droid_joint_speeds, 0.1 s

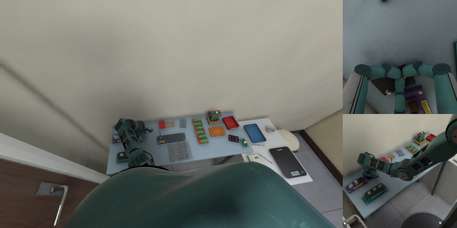R joints 2 25 63 -39 -80 -99, 527 -86 4, 0 0 -100, -18 98 0, 7, tips 0 -7 135, 13 7 136, -12 7 137. Torso joints 720. Base. Head -35 55. Camera 89 -41 824, 47 -33 -82, -57 -82 0

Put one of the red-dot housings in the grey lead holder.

[0.00, -0.06, 0.41, 0.03, -0.28, -0.23, 1.00, 0.000, 0.000, 0.000, 0.000, 0.000, 0.000, 0.000, 0.000, 0.000, 0.001, 0.000, 0.000, 0.00, 0.00, 0.00]
